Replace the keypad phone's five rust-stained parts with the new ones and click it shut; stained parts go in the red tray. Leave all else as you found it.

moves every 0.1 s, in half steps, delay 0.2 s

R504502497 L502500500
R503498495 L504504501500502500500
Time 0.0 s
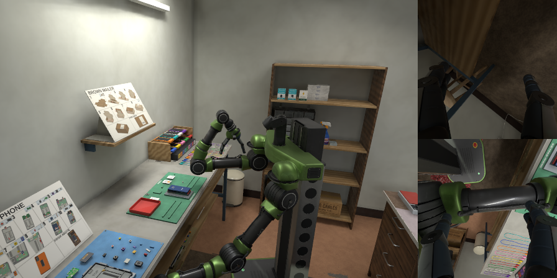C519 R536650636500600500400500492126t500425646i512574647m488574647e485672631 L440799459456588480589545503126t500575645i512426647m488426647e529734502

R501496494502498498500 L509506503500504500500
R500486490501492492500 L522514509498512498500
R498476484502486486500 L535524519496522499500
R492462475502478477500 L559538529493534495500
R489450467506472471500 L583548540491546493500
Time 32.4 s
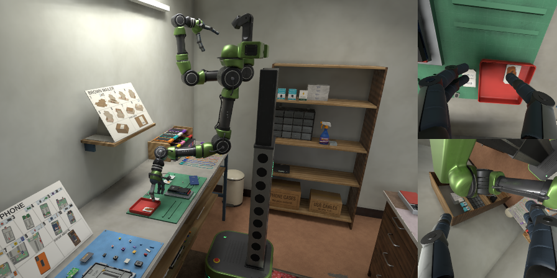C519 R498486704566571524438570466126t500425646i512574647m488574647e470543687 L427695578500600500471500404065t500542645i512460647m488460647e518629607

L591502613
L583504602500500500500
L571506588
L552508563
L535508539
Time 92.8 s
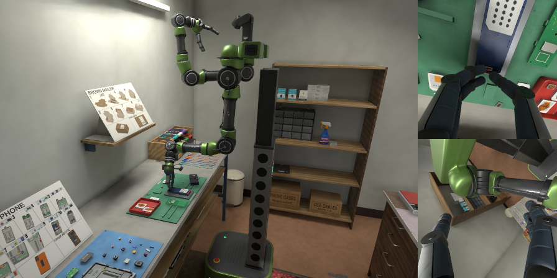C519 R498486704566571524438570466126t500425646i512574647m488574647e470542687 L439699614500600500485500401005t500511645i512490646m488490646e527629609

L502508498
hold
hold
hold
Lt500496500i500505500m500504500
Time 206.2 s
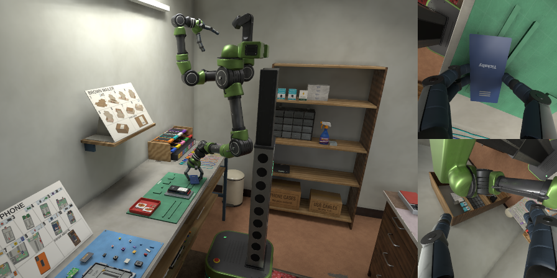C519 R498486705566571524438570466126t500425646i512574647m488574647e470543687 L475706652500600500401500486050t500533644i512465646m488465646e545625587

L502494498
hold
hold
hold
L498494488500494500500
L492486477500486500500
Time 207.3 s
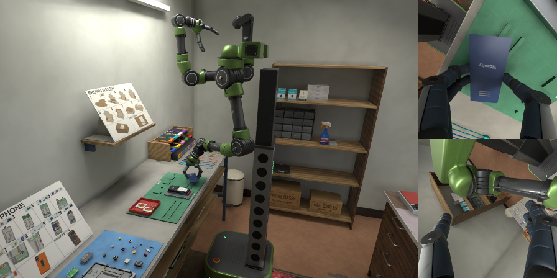C519 R498486705566571524438570466126t500425646i512574647m488574647e470543687 L472701646500600500404500472050t500533644i512465646m488465646e547625587

L444484387494412501500
L443494385494412501500
L446500389494416499500
L452506400496426499500
L461510417496438499500
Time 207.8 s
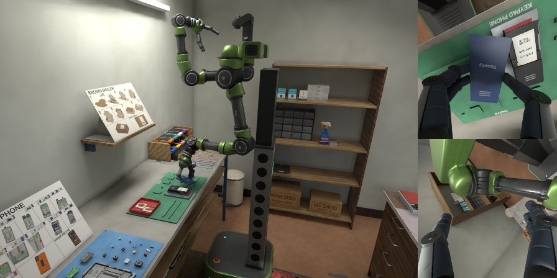C519 R498486705566571524438570466126t500425646i512574647m488574647e470543687 L461695626500600498434499425050t500533644i512465646m488465646e550626597

L473514442496456501500
L484518464498474500500
L493516481
hold
L501506496498498500500
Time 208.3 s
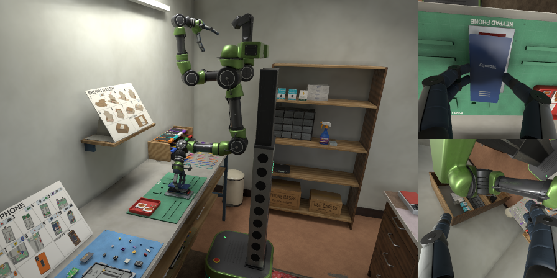C519 R498486705566571524438570466126t500425646i512574647m488574647e470543687 L454697611502600497469497405050t500533644i512465646m488465646e543628605

L501504496
Lt500463485
hold
L502502498
hold
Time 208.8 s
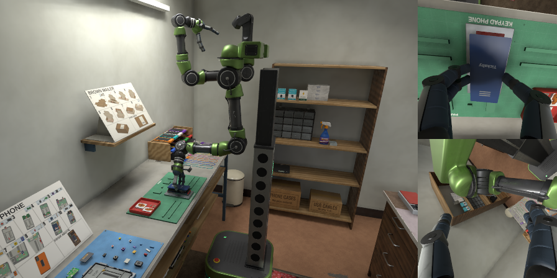C519 R498486705566571524438570466126t500425646i512574647m488574647e470543687 L454698610502600496471497404050t500533644i512465646m488465646e542628605

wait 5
L499502496
hold
hold
hold
L502504498
L504506499
L502510500
L502510498
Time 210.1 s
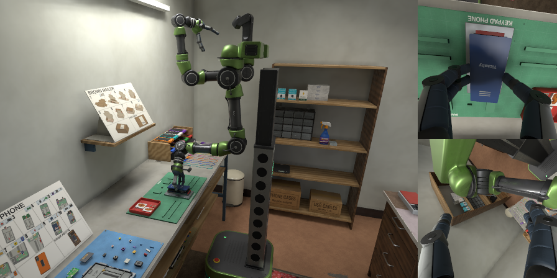C519 R498486705566571524438570466126t500425646i512574647m488574647e470543687 L453698610502600496471496404050t500533644i512465646m488465646e542628605

L501508496
L503506495
L505504493
L507504491502500500500
L505504491504500501500
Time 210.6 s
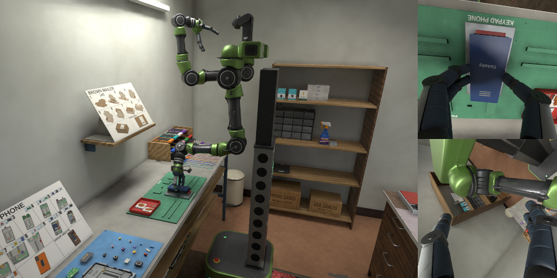C519 R498486705566571524438570466126t500425646i512574647m488574647e470543687 L453700610502600496471496404050t500533644i512465646m488465646e542628605

L503504491508500501500
L501506494510500500500
L501508494511500502500
L501508496
L502508498504500501500
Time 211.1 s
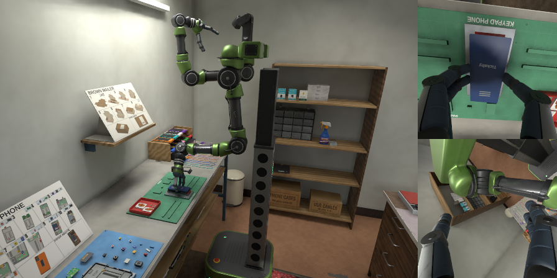C519 R498486705566571524438570466126t500425646i512574647m488574647e470543687 L454700609502600499471500404050t500533644i512465646m488465646e543628605

hold
L500504498
hold
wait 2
Lt500480495i500518496m500518496
Lt500499500i500501500m500501500
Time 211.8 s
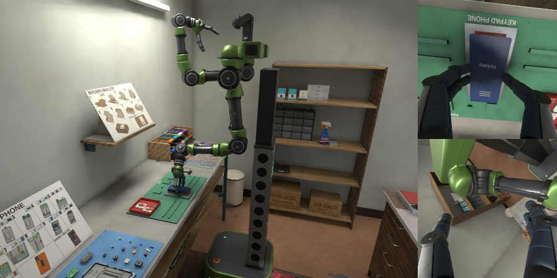C519 R498486705566571524438570466126t500425646i512574647m488574647e470543687 L454701609501600502471502404050t500533644i512465646m488465646e543628605

Lt500501500i500499500m500499500
Lt500502500i500498500m500498500
Lt500503500i500497500m500497500
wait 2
Lt500502500
L502500498t500502501
L502496498t500502501
L501490496
L501482496
L504480497498500500500t500491500i500508500m500508500
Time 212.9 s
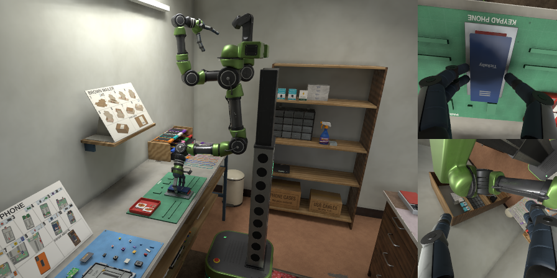C519 R498486705566571524438570466126t500425646i512574647m488574647e470543687 L454700610501600502471502404062t500540645i512461646m488461646e543628605

L504482501496500501500t500488500i500512500m500512500
L505486503496500503500t500488500i500512500m500512500
L504492501t500497500i500503500m500503500
Lt500484495i500512497m500512497
Lt500497500i500502500m500502500
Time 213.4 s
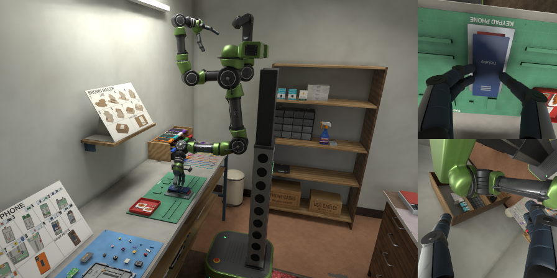C519 R498486705566571524438570466126t500425646i512574647m488574647e470543687 L454697610500600500471500404040t500528645i512472647m488472647e544628605

Lt500484495i500513497m500513497
L502504498t500505502i500499501m500499501
Lt500505502
L502506498
L501506496m500498501
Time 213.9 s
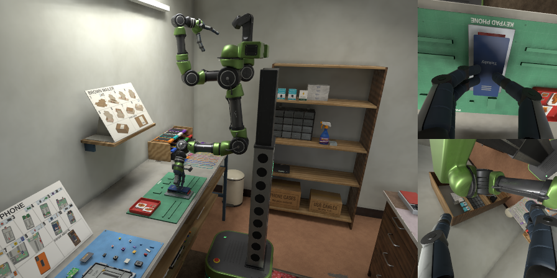C519 R498486705566571524438570466126t500425646i512574647m488574647e470543687 L454696610500600500471500404023t500519644i512479645m488479645e545628605

L501508496
L501510496
L502514498
L502516498
L502522498t500501500
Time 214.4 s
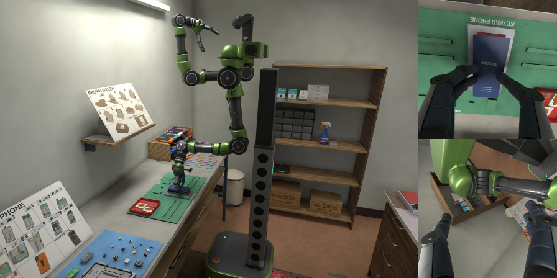C519 R498486705566571524438570466126t500425646i512574647m488574647e470543687 L454697610500600500471500404031t500524645i512476646m488476647e544628605

L502526498
L501532496
L501536496
L501538496t500495499i500503500m500504500
L501540496t500489497i500509498m500509498
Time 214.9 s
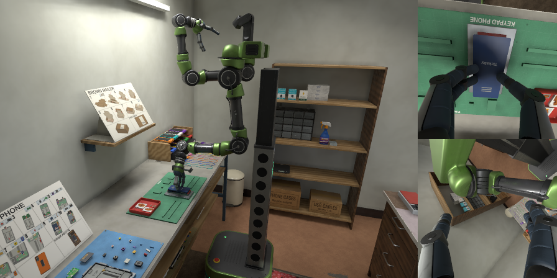C519 R499486705566571524438570466126t500425646i512574647m488574647e470543687 L454698610499600500471500404032t500525645i512476646m488476646e544628605

L501542496t500481494i500514496m500515496
Lt500477492i500518495m500518495
L503538495500500498500i500514497
L503528491t500494498i500508500m500508500
L502516488t500509504i500498504m500498504
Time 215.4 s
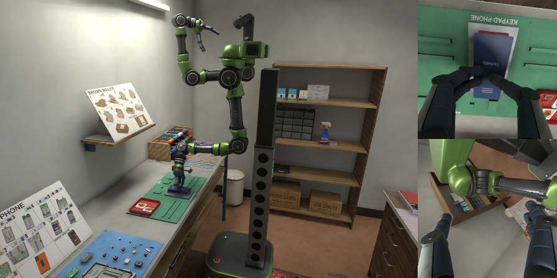C519 R499486705566571524438570466126t500425646i512574647m488574647e470543687 L454699611499600501471501404009t500510639i512484641m488484642e543628605

L502506486t500521508i500488506m500488506
L502496486t500522507i500485506m500485506
L502492489t500521507i500484506m500485506
L505486495t500519505i500485505m500485505
L506484499t500516503i500488503m500488503
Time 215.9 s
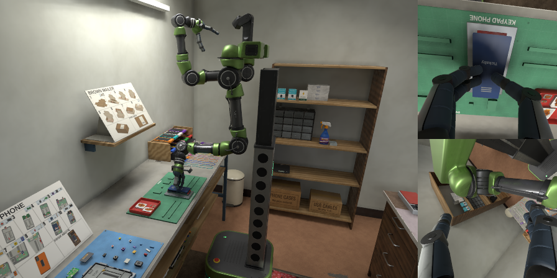C519 R498486704566571524438570466126t500425646i512574647m488574647e470543686 L454698610500600501471500404020t500518642i512481644m488481644e544628605

L504486501t500507501m500492501
L502490500t500497499i500502499m500501499
L502494498t500493499i500505499m500505499
hold
hold
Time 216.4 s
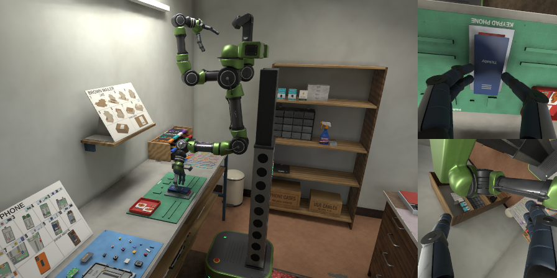C519 R498486705566571524438570466126t500425646i512574647m488574647e470543687 L454696610500600500471500404046t500532646i512470647m488469647e545628605

L501502496
hold
hold
hold
hold
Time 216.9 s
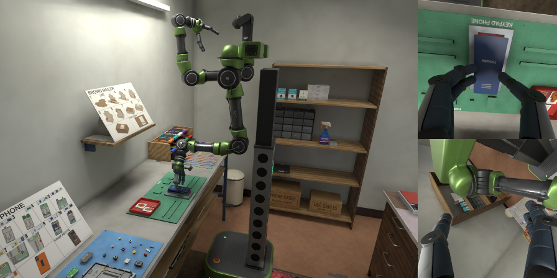C519 R498486704566571524438570466126t500425646i512574647m488574647e470543687 L454695610500600500471500404038t500528646i512473647m488473647e545628605

hold
L504492497t500504500i500496500m500496500
L508478497t500512500i500488500m500488500
L514460496t500520500i500480500m500480500
L520444497t500522500i500478500m500478500
L526432496m500484499
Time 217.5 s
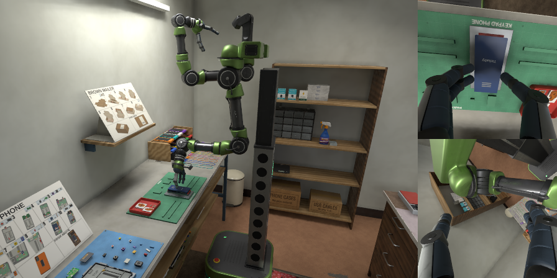C519 R498486705566571524438570466126t500425646i512574647m488574647e470543687 L455693610500600500471500404052t500535646i512466647m488466647e545628605

L532430497
L534438497
L534450497m500499500
L534470497
L534484497
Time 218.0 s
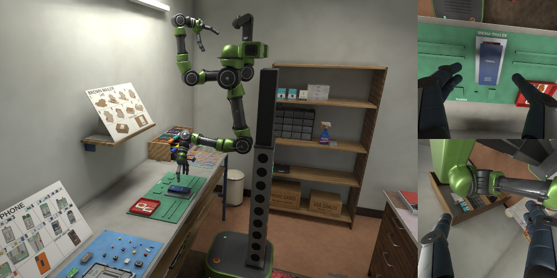C519 R498486705566571524438570466126t500425646i512574647m488574647e470543687 L460680610500600500471500404089t500554646i512448647m488447646e550627603

L534496497
L532500497
L530504495
L526504496
L520506497
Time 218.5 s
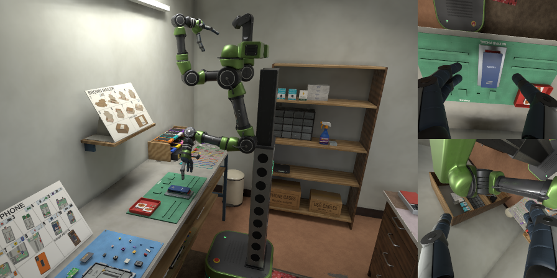C519 R498486705566571524438570466126t500425646i512574647m488574647e470543687 L466676610500600500471500404089t500554646i512447647m488447647e556625600

L514508496
L508508497
L504508497
hold
hold
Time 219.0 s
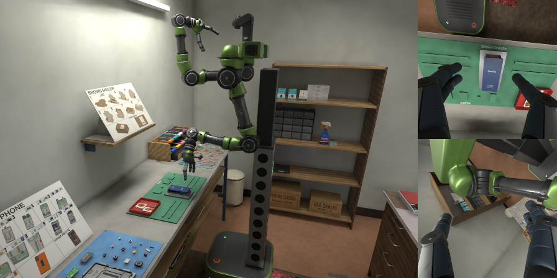C519 R498486705566571524438570466126t500425646i512574647m488574647e470543687 L469677610500600500471500404089t500554646i512447647m488447647e559624599

hold
L501502496
hold
hold
hold
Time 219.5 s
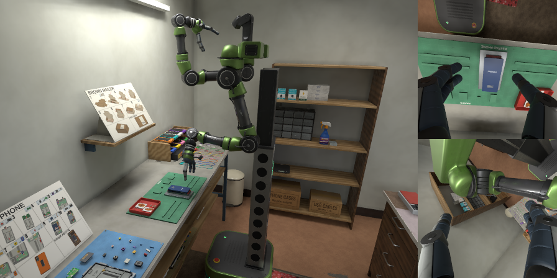C519 R498486705566571524438570466126t500425646i512574647m488574647e470543687 L469678610500600500471500404089t500554646i512447647m488447647e559624599

hold
hold
hold
hold
hold
